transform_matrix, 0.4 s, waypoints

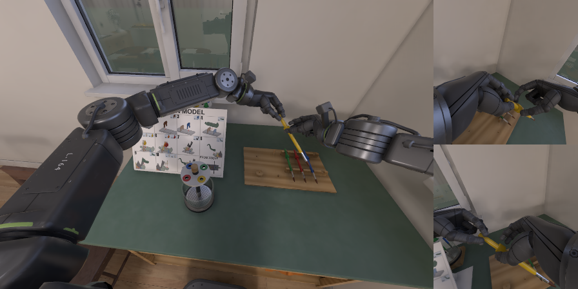R 541 -165 1105, 45 64 -62, 82 -57 0, 23, tips 12 20 105, 20 55 106, 5 56 106, -8 35 52, -18 34 46. L 563 -128 1127, -47 -68 -56, -82 57 0, 2, tips 13 -30 104, 20 -43 105, 6 -46 106, -8 -34 52, -18 -33 47. Base. Camera 136 10 1396, 71 10 -69, 14 -99 0
right matrix: 0.358 0.819 0.449 0.541 0.510 -0.574 0.641 -0.165 0.783 -0.001 -0.623 1.105; gripper: 0.023; thumb: 0.012 0.020 0.105; index: 0.020 0.055 0.106; middle: 0.005 0.056 0.106; ring: -0.008 0.035 0.052; little: -0.018 0.034 0.046
left matrix: -0.323 -0.824 -0.466 0.563 -0.462 0.567 -0.682 -0.128 0.826 -0.005 -0.564 1.127; gripper: 0.002; thumb: 0.013 -0.030 0.104; index: 0.020 -0.043 0.105; middle: 0.006 -0.046 0.106; ring: -0.008 -0.034 0.052; little: -0.018 -0.033 0.047
base: 0.000 0.000 0.000

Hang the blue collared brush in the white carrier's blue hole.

right matrix: 0.486 0.741 0.464 0.545 0.474 -0.669 0.573 -0.212 0.734 -0.059 -0.676 1.097; gripper: 0.026; index: 0.020 0.059 0.106; middle: 0.005 0.059 0.106; ring: -0.008 0.034 0.055; little: -0.018 0.034 0.048
left matrix: -0.395 -0.806 -0.441 0.543 -0.512 0.592 -0.622 -0.107 0.763 -0.020 -0.646 1.143; gripper: 0.000; thumb: 0.013 -0.035 0.103; index: 0.020 -0.041 0.105; middle: 0.005 -0.043 0.105; ring: -0.008 -0.035 0.052; little: -0.018 -0.034 0.047
